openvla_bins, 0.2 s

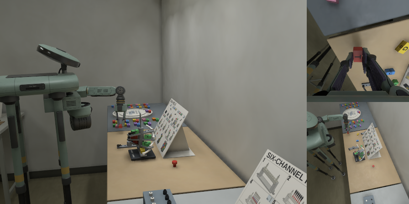R -240 161 2015, 1 100 -1, 100 -1 -8, 23. Base. Camera 1478, -2 -98 -20

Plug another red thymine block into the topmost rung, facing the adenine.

135 121 115 128 137 130 1 128 128 128
